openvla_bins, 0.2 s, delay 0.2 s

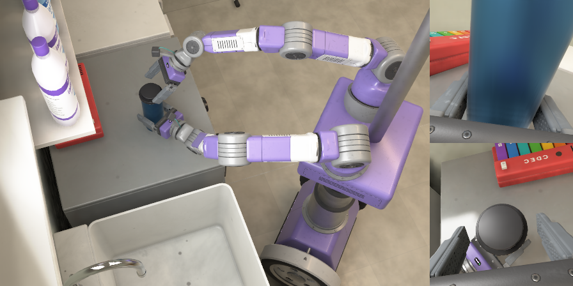R -199 -181 1784, -64 54 54, -30 -83 47, 94. L -229 -115 1915, -77 -50 39, 63 -67 40, 76. Camera 2525, 2 -50 -87

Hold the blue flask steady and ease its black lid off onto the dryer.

126 130 130 128 128 128 146 128 128 128 128 128 128 179
